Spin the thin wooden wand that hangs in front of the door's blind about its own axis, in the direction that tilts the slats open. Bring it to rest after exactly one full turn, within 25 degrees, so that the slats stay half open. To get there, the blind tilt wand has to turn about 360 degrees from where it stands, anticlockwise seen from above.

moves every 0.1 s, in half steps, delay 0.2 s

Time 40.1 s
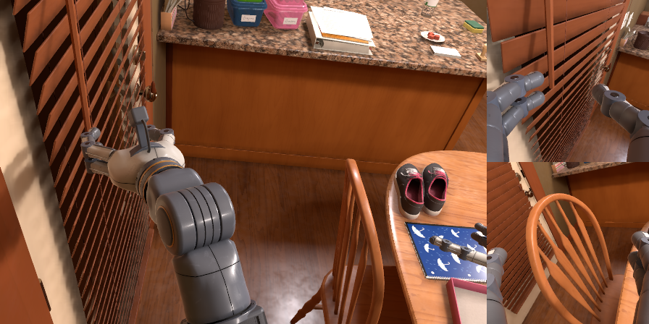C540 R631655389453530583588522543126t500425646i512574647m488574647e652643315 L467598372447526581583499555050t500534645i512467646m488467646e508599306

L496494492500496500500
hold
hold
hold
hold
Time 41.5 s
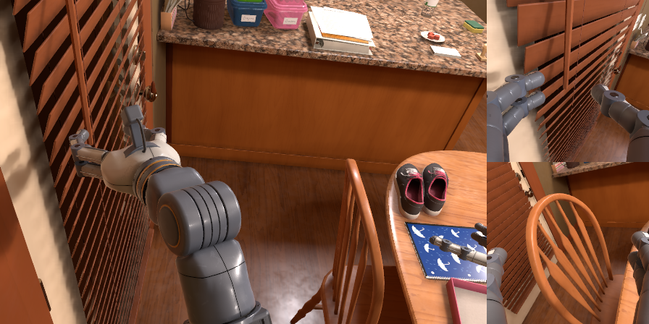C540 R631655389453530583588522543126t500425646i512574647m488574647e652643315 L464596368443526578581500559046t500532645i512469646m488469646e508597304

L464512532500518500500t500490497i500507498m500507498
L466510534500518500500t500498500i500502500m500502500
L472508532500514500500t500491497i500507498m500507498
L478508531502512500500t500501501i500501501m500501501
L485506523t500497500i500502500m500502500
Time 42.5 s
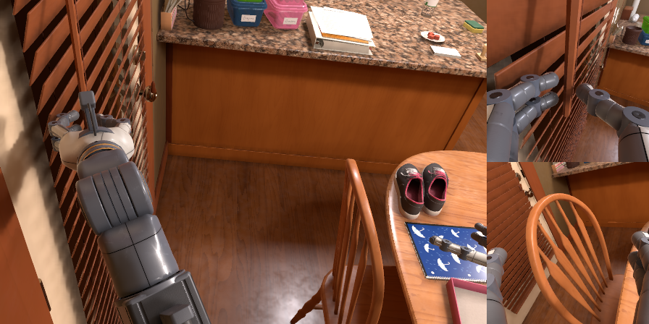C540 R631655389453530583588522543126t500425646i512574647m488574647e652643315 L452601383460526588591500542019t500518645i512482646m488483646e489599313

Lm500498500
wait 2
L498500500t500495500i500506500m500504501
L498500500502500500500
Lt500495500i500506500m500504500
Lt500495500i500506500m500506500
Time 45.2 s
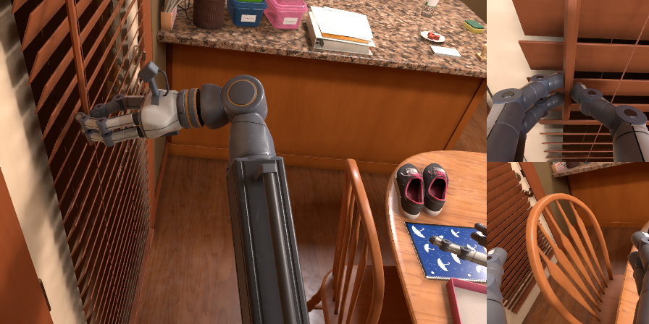C540 R631655389453530583588522542126t500425646i512574647m488574647e652643315 L453602385403526500499500600003t500510645i512491647m488489647e516597364

hold
L504496498500504500500t500484493i500514494m500515494
L506496496500508500500t500495498i500505498m500505498
L504496494500522500500t500501500i500499500m500499500
L502496492500540500500t500502500i500498500m500498500
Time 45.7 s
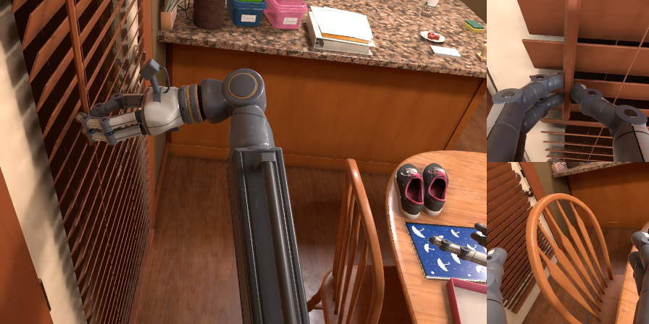C540 R631655389453530583588522542126t500425646i512574647m488574647e652643315 L453602385404526495495500600003t500510645i512491647m488489647e516597366

L501498490500554500500t500503499i500498499m500497499
L499500488500562500500t500504499i500497499m500496499
L497500488500566500500t500504500i500495499
L497498490500566500500
L495496490500566500500i500498500
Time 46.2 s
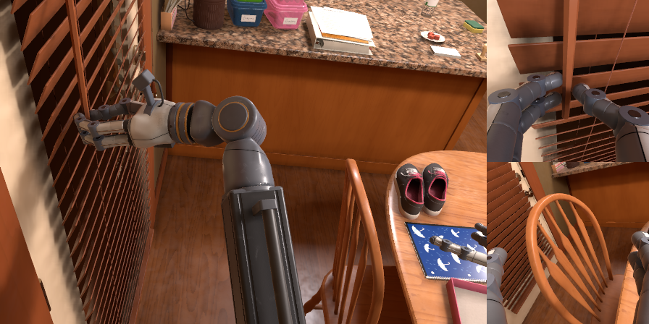C540 R631655389453530583588522543126t500425646i512574647m488574647e652643315 L453602385408526530532500595011t500514645i512487647m488486647e515599345

L495498490502564498500t500497500i500505500m500504500
L494496492502558498500t500496500i500505500
L492496494500550500500t500496500i500505500m500505500
L494496496500536500500t500496500i500506500m500505500
L498496496502522500500t500496500i500500499m500505500
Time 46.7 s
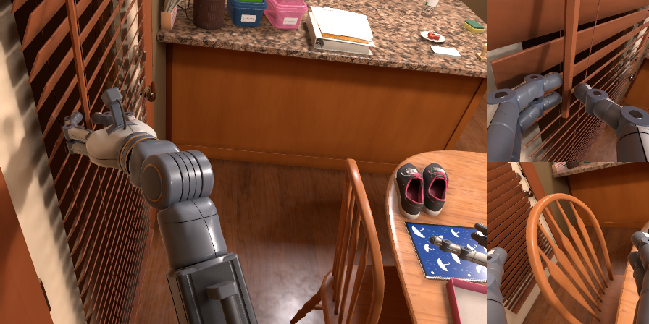C540 R631655389452530583588522543126t500425646i512574647m488574647e652643315 L453602384439526575578500563011t500515645i512487647m488486646e500600320

L500496498500512500500t500499500i500501499m500501500
L500496498500504500500t500492497i500508497m500507497
L502496498500494500500t500484492i500515494m500513494
L504498500500484500500t500479488i500518492m500517492
L506498500500468500500
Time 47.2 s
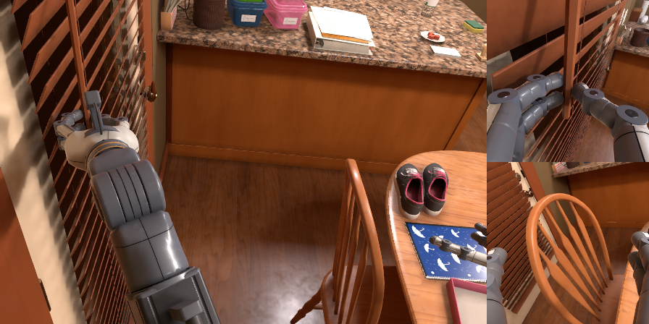C540 R631655389453530583588522543126t500425646i512574647m488574647e652643315 L452601384455526585588500547007t500512646i512489646m488489647e491600314

L506498502500456500500t500480489i500518492m500517492
L506498502500448500500
L506498502500444500500
L506498504500444500500
L506498504502444500500
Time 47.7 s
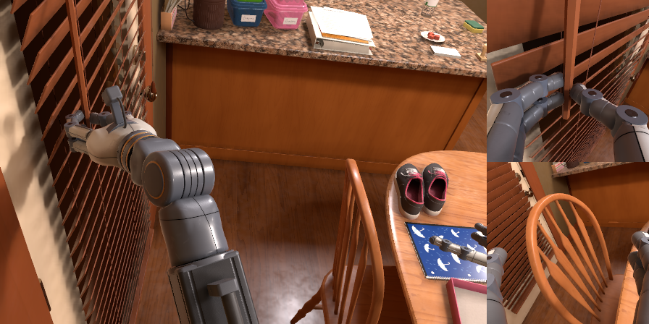C540 R631655389453530583588522542126t500425646i512574647m488574647e652643315 L453602384431526568570500571004t500510644i512490647m488489646e503600324

L504498504502442500500
L504496504500442500500
L504496504500446500500
L504496504500450502500
L504496502500462502500
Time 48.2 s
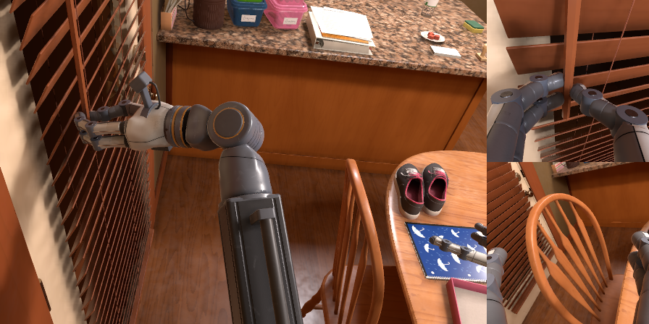C540 R631655389453530583588522542126t500425646i512574647m488574647e652643315 L453602385407526526527500596003t500510644i512490647m488489646e515598348

L504496500500474500500t500485493i500514494m500514494
Lt500495498i500505498m500505498
L502496496502502500500t500501500i500499500m500499500
L502496494502522500500t500502500i500498500m500498500
L500496492500538500500t500503500i500497500m500497500
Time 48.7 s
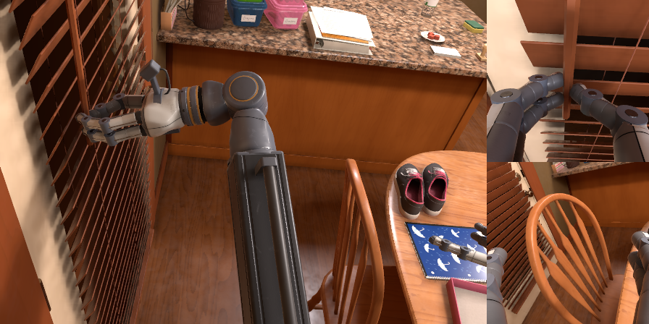C540 R631655389453530583588522542126t500425646i512574647m488574647e652643315 L453602385403526497497500600004t500511645i512489647m488489647e517597365

L499498490500550500500t500503499i500497499m500497499
L497500490500558500500t500502500
L497498488500562500500i500497500m500498500
L497498488500562500500t500502501i500498500
L495498490500562500500
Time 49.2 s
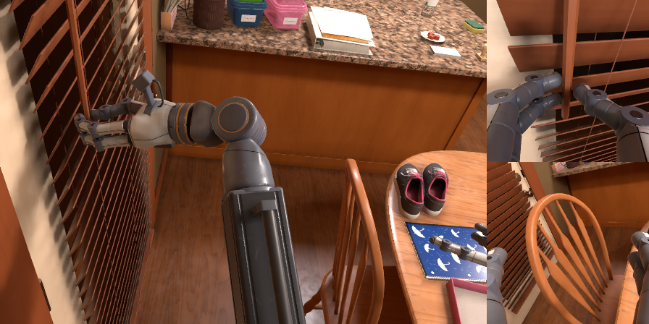C540 R631655389453530583588522543126t500425646i512574647m488574647e652643315 L453602385408526531532500595012t500515644i512485647m488485646e515599345

L494498492500562500500t500497501i500505500m500503501
L494496492502556500500m500505500
L494496494502548500500t500495500i500505500m500505500
L496496496500534500500t500494500i500506500m500506500
L498496496500522500500t500499500i500501500m500501500
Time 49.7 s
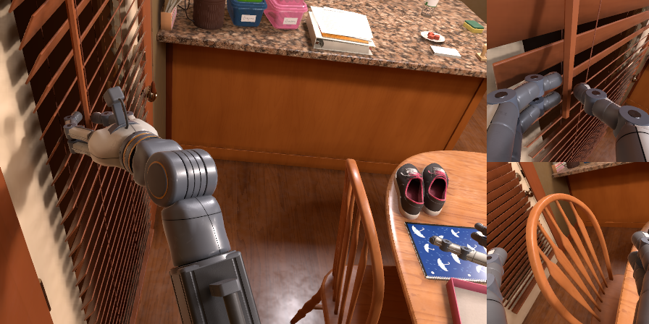C540 R631655389452530583588522543126t500425646i512574647m488574647e652643315 L453602384437526574576500565010t500514646i512487647m488486647e501600321

Lt500492496i500507497m500507497
Lt500484491i500513493m500513493
L500498500500494500500t500478487i500518491m500517491
L502496498500484500500t500479488i500517492
L504498500500470500500t500479489m500516493
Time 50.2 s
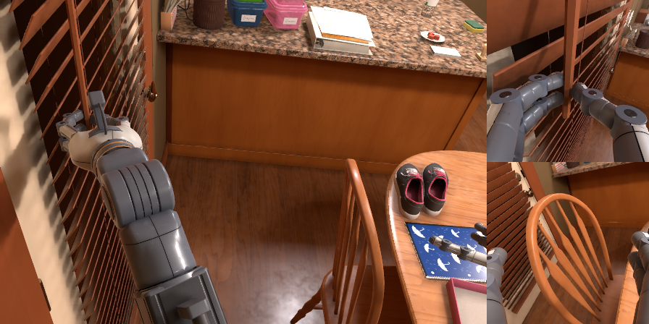C540 R631655389453530583588522543126t500425646i512574647m488574647e652643315 L452602384451526583586500550005t500511645i512489647m488489647e493600315

L506498500500458500500
L506498502500450500500m500517493
L506498502500446500500
L506496502500446500500
L506496504502446500500
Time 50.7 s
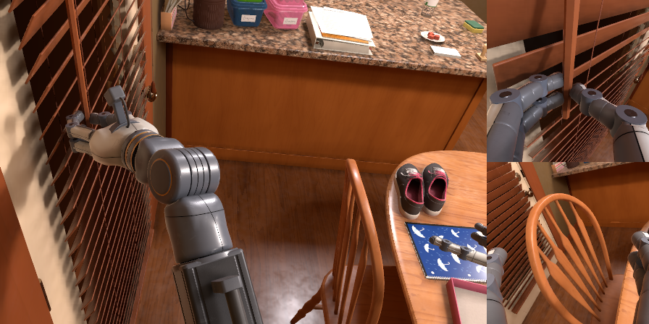C540 R631655389453530583588522542126t500425646i512574647m488574647e652643315 L453602384429526566568500573004t500510645i512490646m488489646e504600325

L504496504502446500500
L504496504500446500500
L504496504500448500500
L504496504500452502500
L504496502500464502500
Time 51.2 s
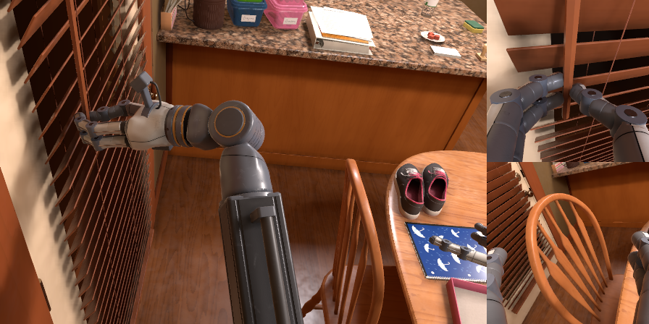C540 R631655389453530583588522542126t500425646i512574647m488574647e652643315 L453602385407526525525500597004t500510645i512490646m488489646e515598349

L504496500500476500500
hold
L502496496500496500500
hold
hold
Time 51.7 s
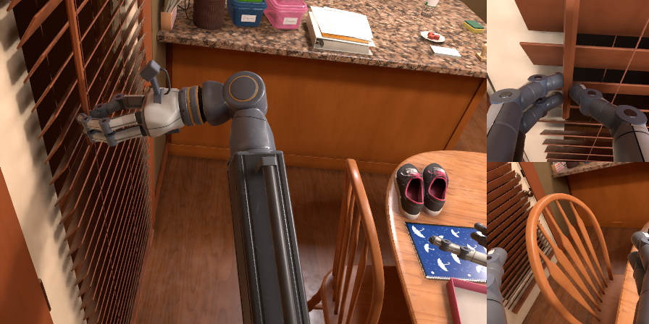C540 R631655389453530583588522542126t500425646i512574647m488574647e652643315 L453602386403526497497500600004t500510645i512489647m488489647e517597365

L504496496500504500500t500487494i500512495m500512495
L504494494500508500500t500497499i500503499m500503499
L504494492500522500500t500501500i500499500m500499500
L502496492500538500500t500502500i500498500m500497500
L501496488500550500500t500503499i500497499m500497499
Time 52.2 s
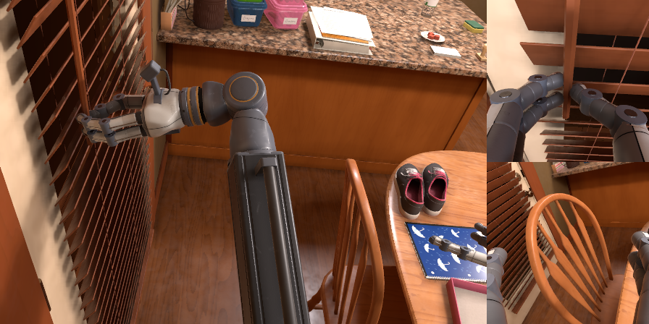C540 R631655389453530583588522542126t500425646i512574647m488574647e652643315 L453602385403526498498500600005t500511645i512489647m488489647e517597364

L497498488500558498500t500503500i500497500m500496500
L497498490500560498500t500502500i500497500m500497500
L497498490500562500500t500502500
L496498492500562500500t500502500
L495498490502560500500t500497501i500505500m500504500
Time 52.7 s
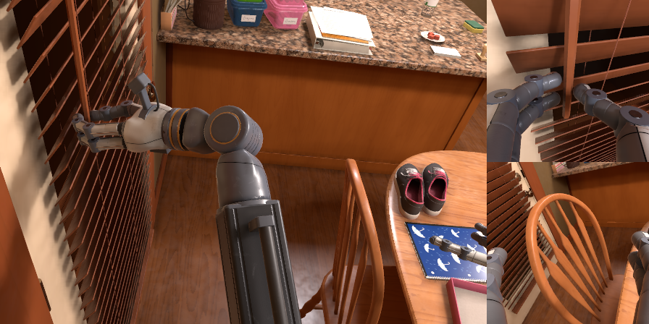C540 R631655389452530583588522543126t500425646i512574647m488574647e652643315 L453602384412527539541500591013t500515645i512485647m488484647e513599340

L494496492502554500500i500506500m500505500
L494496494500546500500t500496500i500506499m500505500
L496496496500534500500t500494500i500506500m500505500
L498496496502520500500t500499500i500501500m500505500
L500496498502510500500t500492496i500507497m500506497
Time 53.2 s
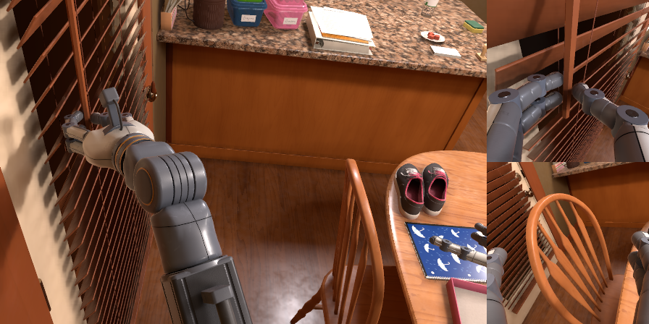C540 R631655389452530583588522543126t500425646i512574647m488574647e652643315 L453602384441526577580500561008t500513646i512488647m488487647e498600319

Lt500484491i500514493m500512494
L502498500500494500500t500477488i500518491m500516492
L504498498500484500500
L506498500500470500500m500516493
L506498502500458500500t500479489i500518492
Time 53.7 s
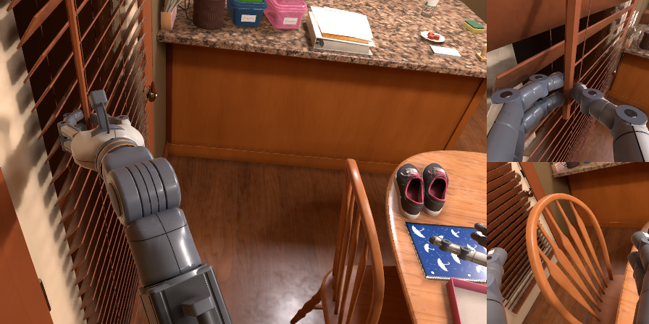C540 R631655389453530583588522543126t500425646i512574647m488574647e652643315 L452601384448526581584500554004t500511645i512490647m488489646e495600317

L506498502500452500500
L506498502500448500500
L506498502500446500500
L504498504500446500500
L504498504500446500500
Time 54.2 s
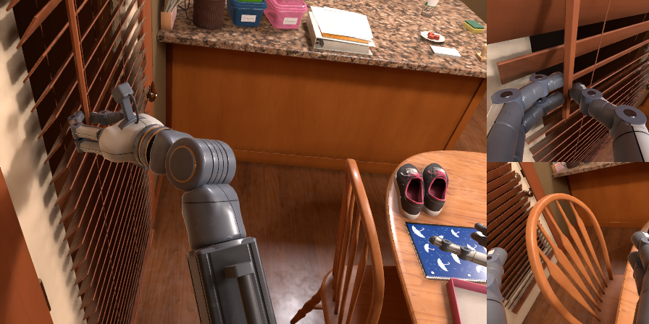C540 R631655389453530583588522542126t500425646i512574647m488574647e652643315 L453602384422526557560500580003t500510645i512490647m488489646e508599330

L504496504500446500500
L504496504502448500500
L504496502502452502500
L502496502500464502500
L502496500500476500500t500484492i500514493m500513494
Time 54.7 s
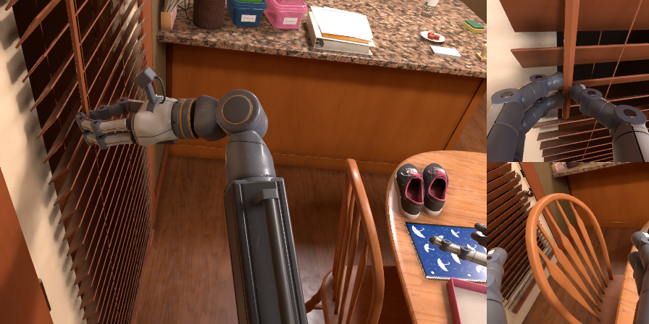C540 R631655389453530583588522542126t500425646i512574647m488574647e652643315 L453602385405527515515500599003t500510645i512490647m488489646e516598355

Lt500495498i500505498m500504498
L502496496500502500500t500501500i500499500m500499500
L502496492500520500500t500502500i500498500m500498500
L500498492500536500500t500503500i500497500m500497500
L501498490500548500500t500504500i500496500m500496500
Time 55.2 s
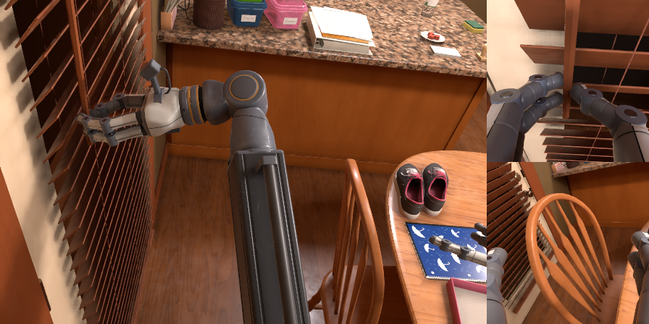C540 R631655389453530583588522542126t500425646i512574647m488574647e652643315 L453602385404526498497500600006t500511645i512489647m488488647e517597365

L499498490500556500500t500504500i500496499m500497500
L497498488500558500500
L497498490500558500500
L496498492502560500500
L494496492502558500500t500496500i500504500m500504500
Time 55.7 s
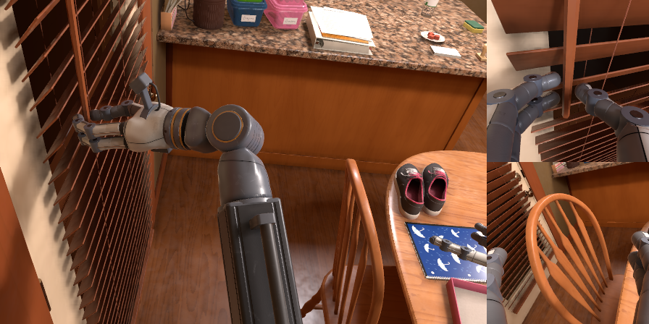C540 R631655389452530583588522543126t500425646i512574647m488574647e652643315 L453602385411526538539500592015t500517646i512484647m488484647e513599341

L494496492500552500500t500495500i500505500m500505500
L494496494500544500500t500495500i500505500m500505500
L496498496500532498500t500495500i500505500m500505500
L498496496500520498500t500499500i500505500m500501500
L500496498502510500500t500499499i500501499m500501499
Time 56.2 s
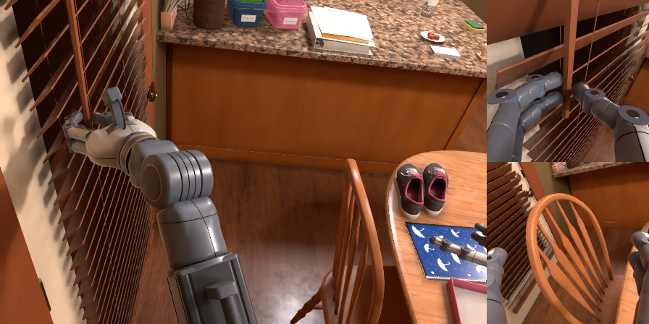C540 R631655389452530583588522543126t500425646i512574647m488574647e652643315 L453602384439526575577500564008t500513646i512487647m488487647e500600320

Lt500491496i500507497m500507497
L502498500500494500500t500482491i500512494m500514494
L502498500498486500500t500478488i500517492m500518492
L504498500500472500500
L506498500500460500500t500480489
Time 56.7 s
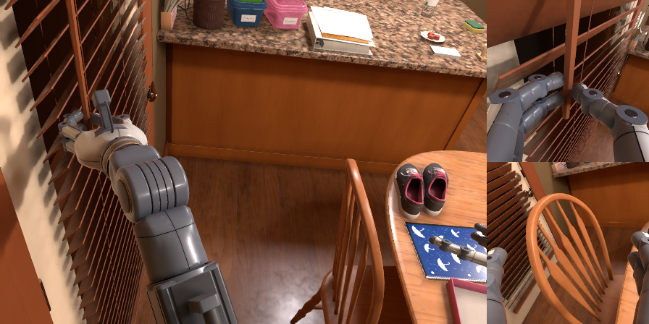C540 R631655389453530583588522543126t500425646i512574647m488574647e652643315 L452602384445526579582500557005t500511645i512489646m488489646e497600318

L506498502500452500500
L506498502500450500500t500480490
L506498502500448500500
L504498502500448500500
L504498504502448500500
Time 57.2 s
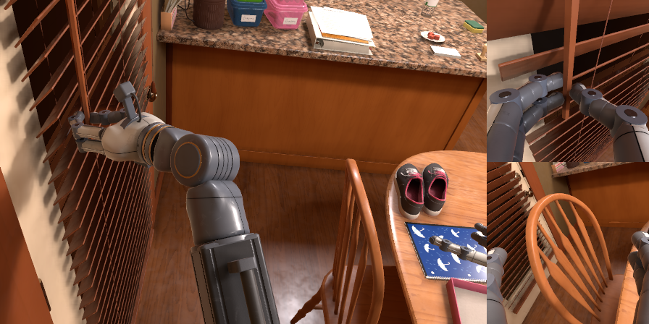C540 R631655389453530583588522542126t500425646i512574647m488574647e652643315 L453602384421526555557500582004t500510645i512489646m488489646e509599331

L504496504502450500500
L504496504500452500500
L504496502500454502500
L502496502500464502500
L502496500500478500500
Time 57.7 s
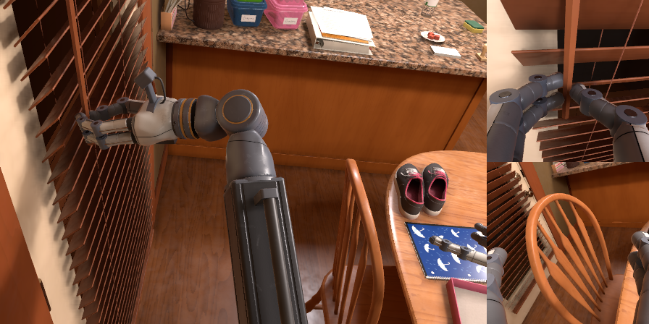C540 R631655389453530583588522542126t500425646i512574647m488574647e652643315 L453602385405526514515500599004t500510645i512489646m488489646e516598355

L502496498500490500500
L502496496500496500500
hold
hold
L502496496500502500500t500490495i500509496m500509496
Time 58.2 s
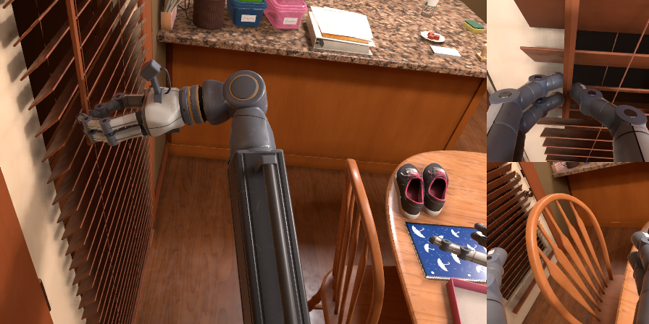C540 R631655389453530583588522542126t500425646i512574647m488574647e652643315 L453602385403526496496500600004t500510645i512489646m488489646e517597366

L502496496500506500500t500501500i500501500m500501500
L502496494500520500500t500502500i500499500m500499500
L502496492500534500500t500502500i500497500m500497500
L501498490500544500500t500503500i500497500m500496500
L499498490500550500500i500497500
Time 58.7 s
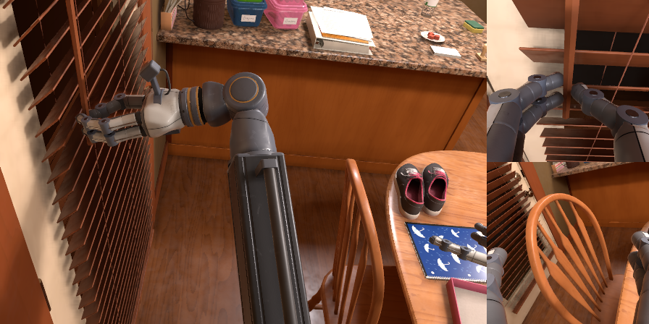C540 R631655389453530583588522543126t500425646i512574647m488574647e652643315 L453602385403526502502500600007t500512645i512488647m488488647e517597362

L497498490502554500500t500502500m500498500
L497496490502556500500t500502500
L497498490500556500500t500502500
L497498490500554500500t500496500i500505500m500504500
L494498492500548500500i500506500m500505500
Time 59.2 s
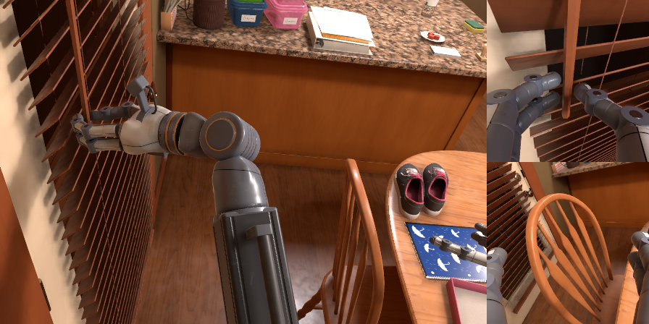C540 R631655389452530583588522543126t500425646i512574647m488574647e652643315 L453602385414526544545500589014t500515645i512485647m488484647e512599337

L496496494500542500500i500506500m500505500
L498496496500530498500i500506499m500505500
L498496496502518498500t500499500i500503499m500501500
L500496498502508500500t500491496i500508496m500506497
Lt500483492i500514494m500512494
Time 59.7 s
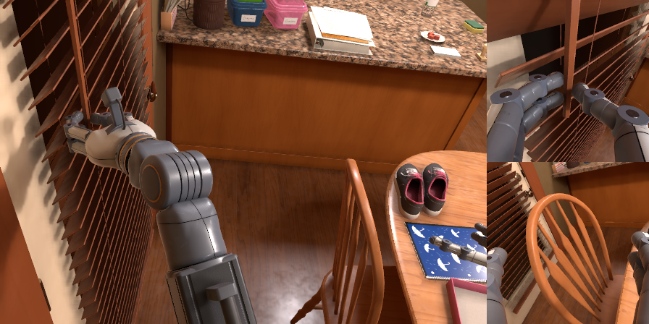C540 R631655389452530583588522543126t500425646i512574647m488574647e652643315 L453602384438526574576500565007t500513646i512489648m488489647e500600320

L502498500500494500500t500478488i500518491m500516492
L504498500500486500500
L504498500498474500500m500516493
L504498502500462500500t500481490
L506498502500456500500
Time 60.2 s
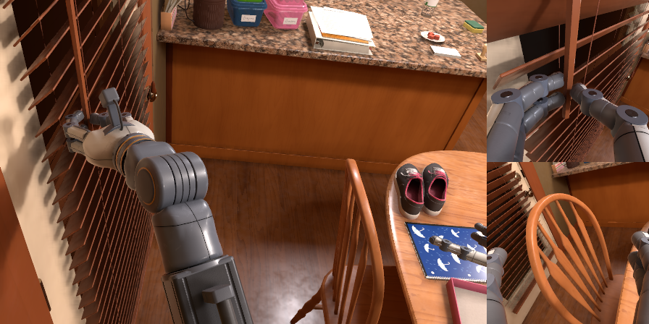C540 R631655389453530583588522542126t500425646i512574647m488574647e652643315 L453602384437526573576500566003t500510644i512490647m488490646e501600321

L506498504500454500500
L504498504500452500500
L504498504500450500500
L504498504500450500500
L504496504500452502500
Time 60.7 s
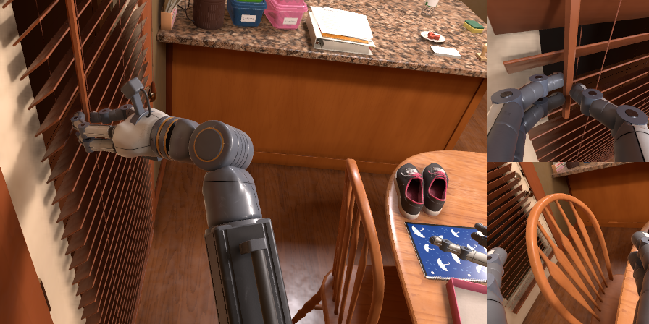C540 R631655389453530583588522542126t500425646i512574647m488574647e652643315 L453602384414526544545500589003t500510644i512490647m488490646e512599337

L502496504500454502500
L502496504502458500500
L502496502502468500500
L502496500500480500500t500485493i500514494m500512495
Lt500495498i500505498m500504498
